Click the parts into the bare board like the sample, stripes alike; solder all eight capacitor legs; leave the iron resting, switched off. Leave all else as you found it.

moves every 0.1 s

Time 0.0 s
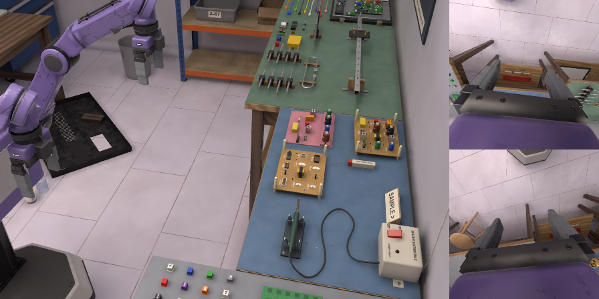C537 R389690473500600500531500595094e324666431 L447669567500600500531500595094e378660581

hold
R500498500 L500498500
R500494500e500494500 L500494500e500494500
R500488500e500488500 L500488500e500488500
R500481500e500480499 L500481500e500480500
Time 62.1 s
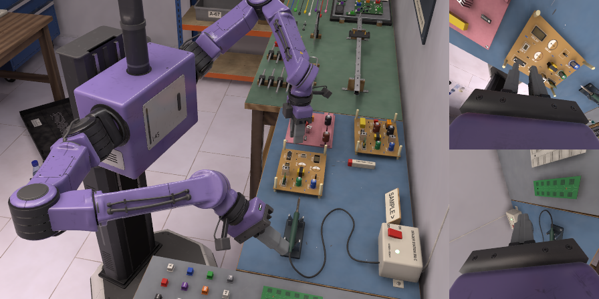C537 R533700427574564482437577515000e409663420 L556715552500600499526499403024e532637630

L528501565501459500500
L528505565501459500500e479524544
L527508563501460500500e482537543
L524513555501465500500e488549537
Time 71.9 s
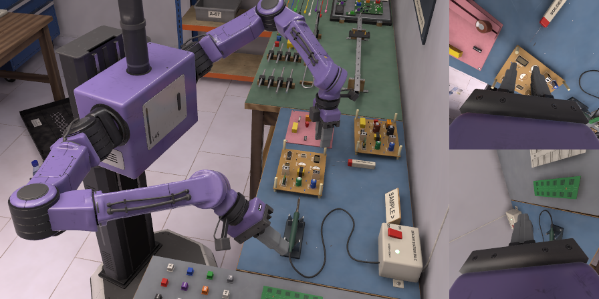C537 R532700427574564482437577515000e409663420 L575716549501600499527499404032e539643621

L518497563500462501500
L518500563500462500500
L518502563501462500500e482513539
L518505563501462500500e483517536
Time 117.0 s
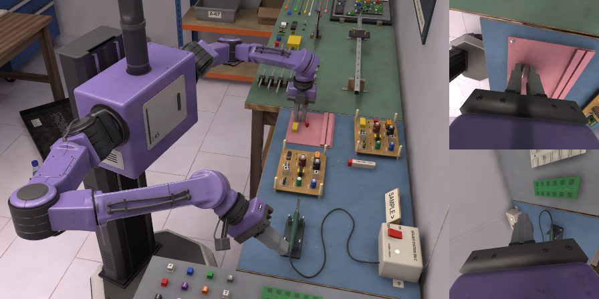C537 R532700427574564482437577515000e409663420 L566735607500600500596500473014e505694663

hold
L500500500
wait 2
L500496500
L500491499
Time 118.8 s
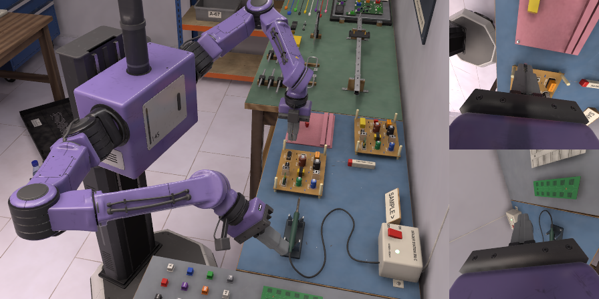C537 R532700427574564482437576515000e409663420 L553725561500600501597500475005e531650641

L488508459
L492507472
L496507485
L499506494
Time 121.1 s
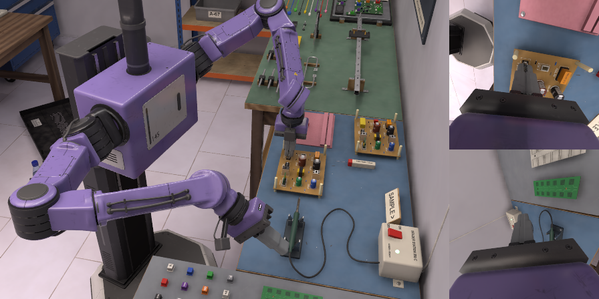C537 R532700427574564482438577515000e409663420 L551730552502600510597500476005e538643623

L500501498496500501500
L500501499493500501500
L500501500492500502500
L500501500493500501500
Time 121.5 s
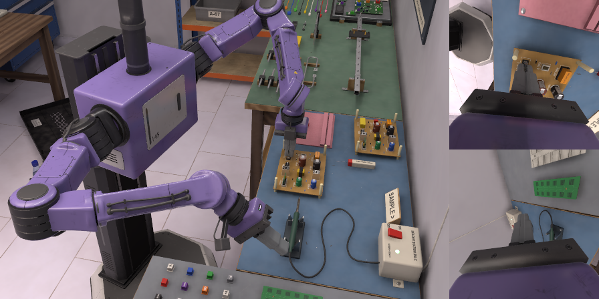C537 R532700427574564482437577515000e409663420 L550731551501600503597500476005e538645627

L500501500496500501500
L500501500498500500510
L500501500500500500508
hold
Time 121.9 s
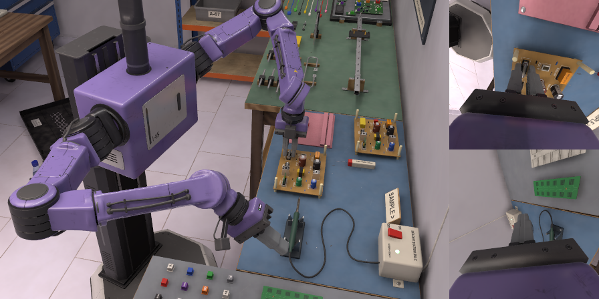C537 R532700427574564482437577515000e409663420 L550731551500600500597500476013e537646629

hold
L500499500
L500497500
L500495500
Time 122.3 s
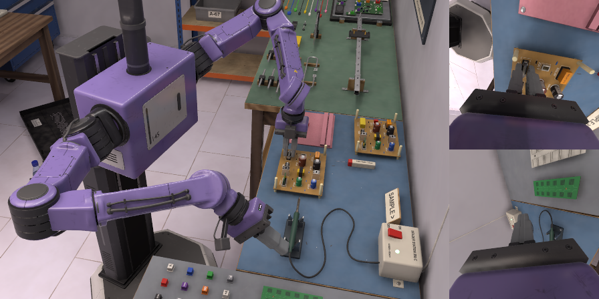C537 R532700427574564482437577515000e409663420 L551730551500600500597500476013e537646629

L500493501
L500493501
L500495501
hold
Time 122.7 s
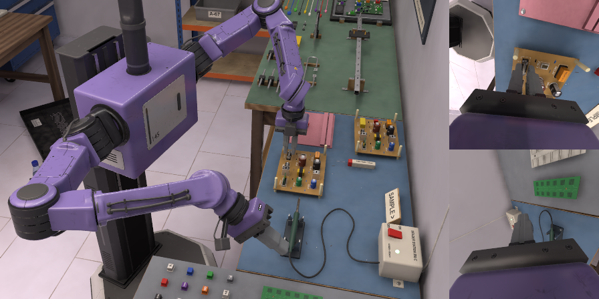C537 R532700427574564482437577515000e409663420 L551728552500600500597500476013e537645629

hold
L500500500500500500487
hold
hold
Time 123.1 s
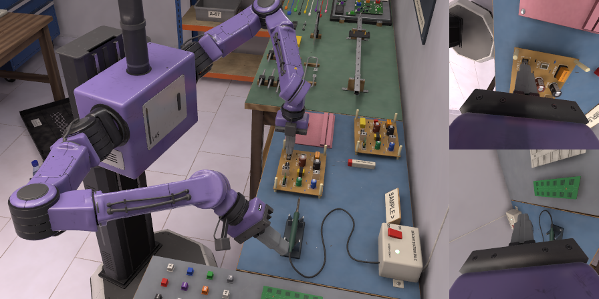C537 R532700427574564482437577515000e409663420 L551728552500600500597500476000e536645629

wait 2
L500501500
L500503500
L500506500
L500509500
L500511500
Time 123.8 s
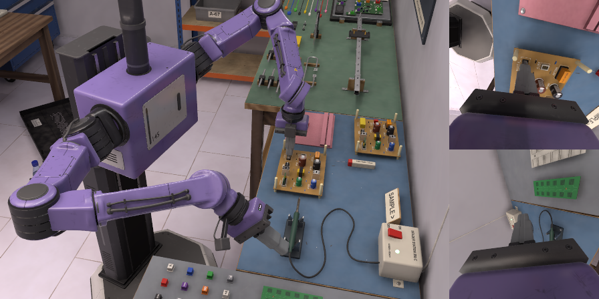C537 R532700427574564482437577515000e409663420 L551730551500600500597499476000e537645629

L500513500
L500514500e504508499
L500515500
hold
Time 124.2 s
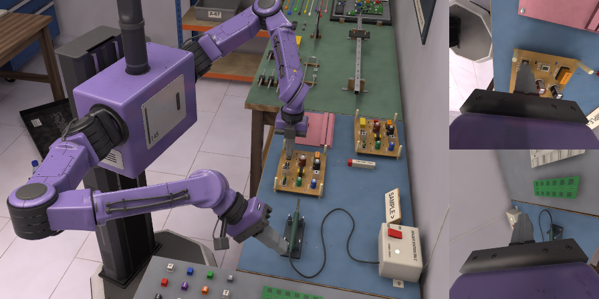C537 R532700427575564482438577515000e409663420 L551731551501600500597499476000e537646629

hold
L500509501
L500506501
L499505501
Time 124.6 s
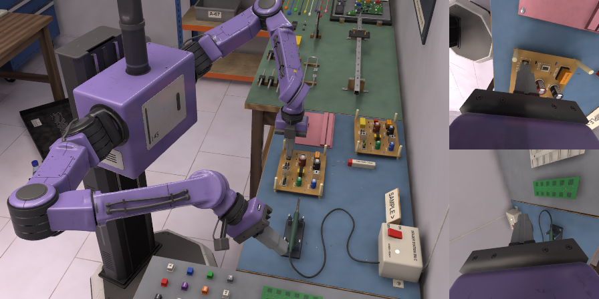C537 R532700427574564482438577515000e409663420 L551731551501600500597499476000e537646629

hold
hold
L500503500
L500500500
L500497500
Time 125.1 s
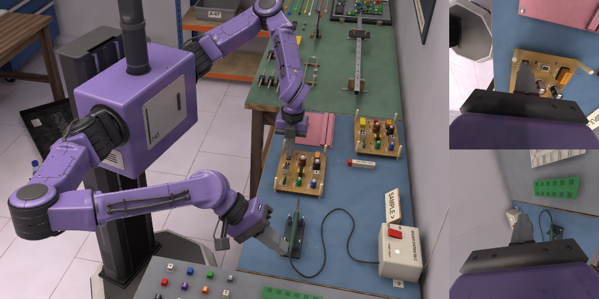C537 R532700427574564482438577515000e409663420 L551731551500600500597500476000e537646629

L500492500
L500483501
L500476504
L503473513
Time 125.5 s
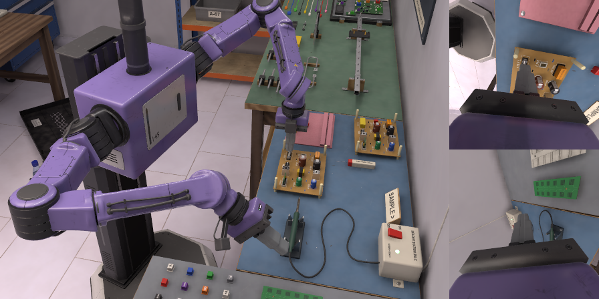C537 R532700427574564482438577515000e409663420 L551725552500600500597499476000e536645630

L505474524
L509480537e482517539
L512486548500500501526
L514493556
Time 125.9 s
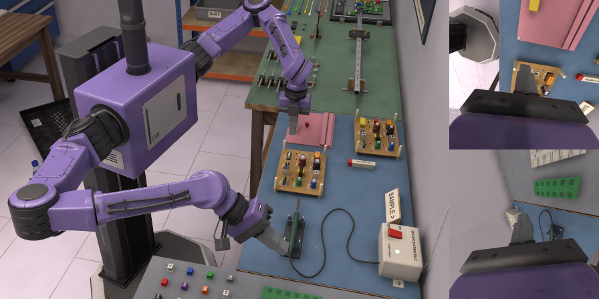C537 R532700427574564482438577515000e409663420 L554718565500600499597500476000e530649643

L514499559
L513504558501500500500
L513509555
L511515546e476559521
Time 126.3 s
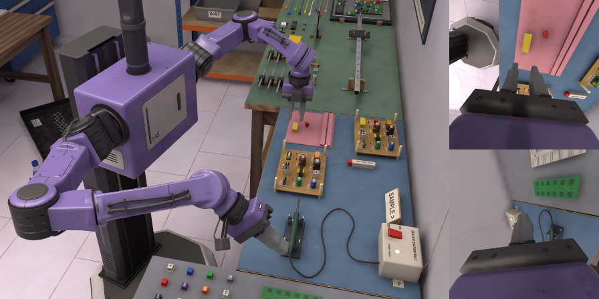C537 R532700427574564482438577515000e409663420 L559719585500600499597500476026e520669658

L509521536e479543514
L505524523e485525508
L502525512e490515505
L501520504
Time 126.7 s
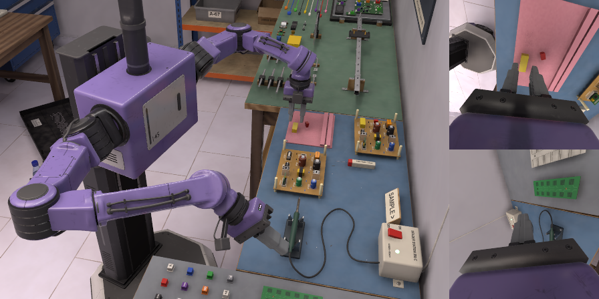C537 R532700427574564482437577515000e409663420 L561727592500600499597500476026e514681661

L500514501
hold
L500503500
hold
hold
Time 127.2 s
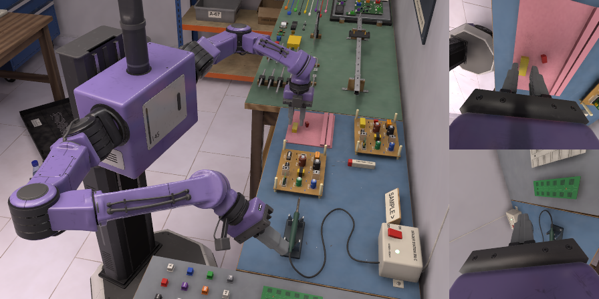C537 R532700427574564482437577515000e409663420 L561729592500600500597500476026e514682661

hold
L499502500
L499505501
L498509501
L499512500
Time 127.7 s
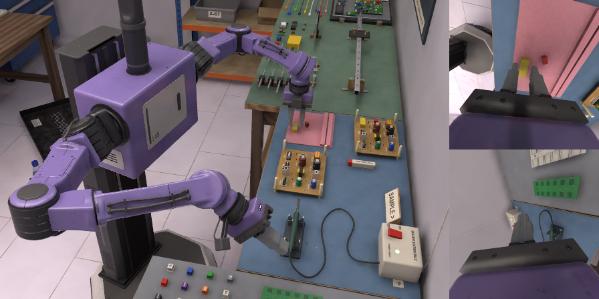C537 R532700427574564482437577515000e409663420 L560731592500600500597500476026e513683662

L499511500
L500508500
L500504500
L500502500
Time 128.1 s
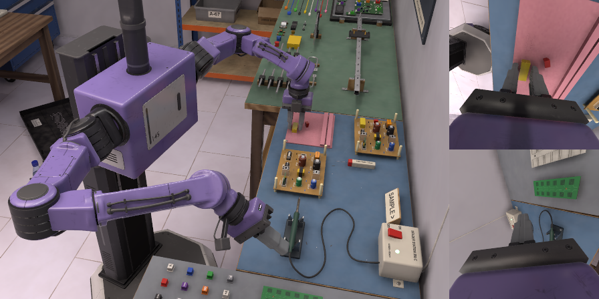C537 R532700427574564482437577515000e409663420 L560734592500600500597500476026e513683662

hold
hold
L500500500500500500474
hold
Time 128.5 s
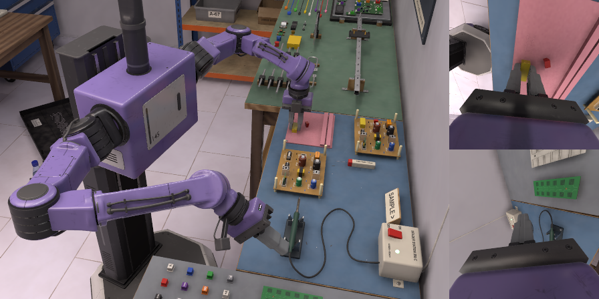C537 R532700427574564482437577515000e409663420 L560734592500600500597500476016e513683662

hold
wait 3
L500496500
L500490500
L499480500
